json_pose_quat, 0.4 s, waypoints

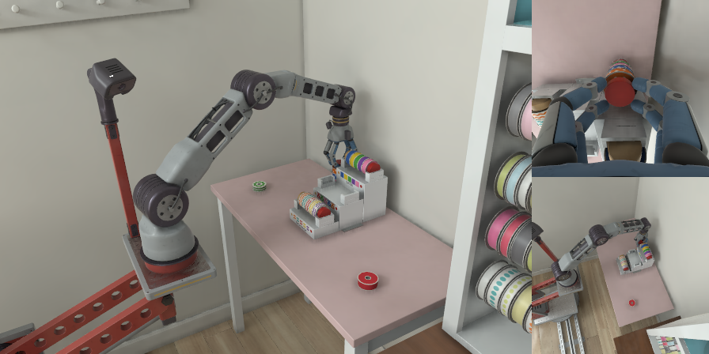R 997 109 146, 0 -2 -100, 100 -1 0, 35, tips 20 -26 146, 18 25 146, -18 24 145, -18 -26 146. Base. Camera 84 -1174 856, 38 81 -44, 89 -45 -6
{"arm": {"position": [0.997, 0.109, 0.146], "rotation": [0.005, 0.709, 0.705, -0.007], "gripper": 0.035, "thumb": [0.020, -0.026, 0.146], "index": [0.018, 0.025, 0.146], "middle": [-0.018, 0.024, 0.145], "ring": [-0.018, -0.026, 0.146]}, "base": [0.000, 0.000, 0.000]}

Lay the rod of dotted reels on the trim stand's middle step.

{"arm": {"position": [0.996, 0.115, 0.157], "rotation": [0.098, 0.689, 0.711, -0.097], "gripper": 0.072, "thumb": [0.019, -0.046, 0.147], "index": [0.018, 0.045, 0.147], "middle": [-0.018, 0.045, 0.146], "ring": [-0.018, -0.046, 0.147]}}
